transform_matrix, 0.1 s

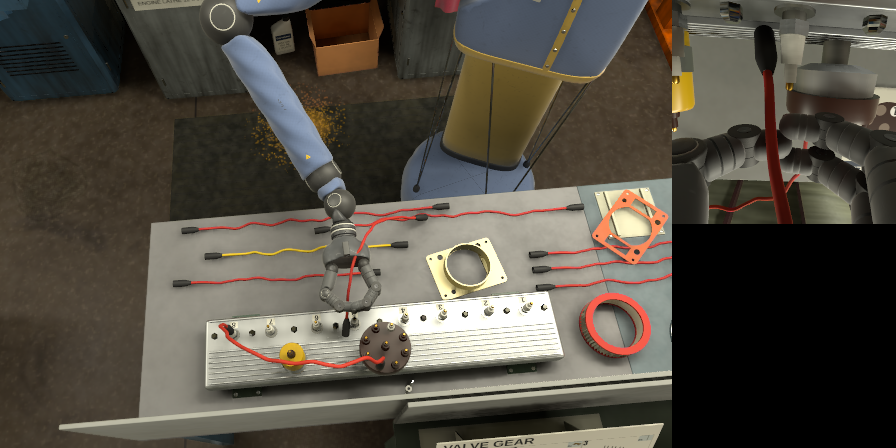R 897 -194 159, 89 45 -6, -45 89 0, 0, tips 0 -5 155, 15 6 156, -15 4 157. Base. Camera 1197 -87 1350, -38 -17 -91, -35 94 -3
matrix: -0.050 -0.449 0.892 0.897 -0.026 0.893 0.448 -0.194 -0.998 -0.001 -0.057 0.159; gripper: 0.000; thumb: 0.000 -0.005 0.155; index: 0.015 0.006 0.156; middle: -0.015 0.004 0.157
base: 0.000 0.000 0.000

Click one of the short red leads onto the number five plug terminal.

matrix: -0.125 -0.538 0.833 0.876 -0.089 0.843 0.531 -0.220 -0.988 -0.008 -0.154 0.174; thumb: 0.000 0.009 0.146; index: 0.015 -0.005 0.150; middle: -0.015 -0.009 0.150
